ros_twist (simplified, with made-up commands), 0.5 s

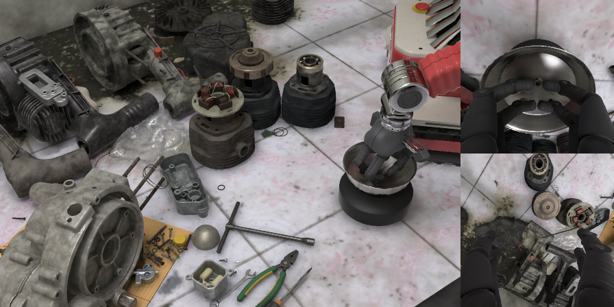R 649 69 380, 0 0 -100, 0 100 0, 126, tips 18 -74 147, 18 74 147, -18 74 147, -18 -74 147. L 274 373 87, 9 -8 -99, 69 73 0, 12, tips 18 15 131, 18 -13 131, -18 -8 130, -18 8 131. Camera 323 1268 916, 22 -72 -66, -97 -24 -7

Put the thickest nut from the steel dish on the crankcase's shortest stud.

right_twist: {linear: {x: 0.000, y: 0.000, z: 0.000}, angular: {x: 0.00, y: 0.00, z: 0.00}}
right_gripper: {position: 0.126}
right_thumb: {thumb_x: 0.000, thumb_y: 0.000, thumb_z: 0.000}
right_index: {index_x: 0.000, index_y: 0.000, index_z: 0.000}
right_middle: {middle_x: 0.000, middle_y: 0.000, middle_z: 0.000}
right_ring: {ring_x: 0.000, ring_y: 0.000, ring_z: 0.000}
left_twist: {linear: {x: 0.000, y: 0.000, z: 0.000}, angular: {x: 0.00, y: 0.00, z: 0.00}}
left_gripper: {position: 0.000}
left_thumb: {thumb_x: 0.000, thumb_y: -0.011, thumb_z: -0.002}
left_index: {index_x: 0.000, index_y: 0.012, index_z: -0.005}
left_middle: {middle_x: 0.000, middle_y: 0.008, middle_z: -0.005}
left_ring: {ring_x: 0.000, ring_y: -0.007, ring_z: -0.005}
